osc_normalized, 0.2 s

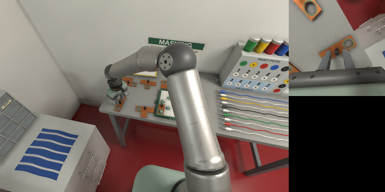R 449 415 36, 0 0 -100, -87 50 0, 30. Camera 6 166 704, 60 13 -79, 22 -98 0

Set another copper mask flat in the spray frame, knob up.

[0.000, -0.003, -0.071, 0.000, 0.000, 0.000, 0.46]
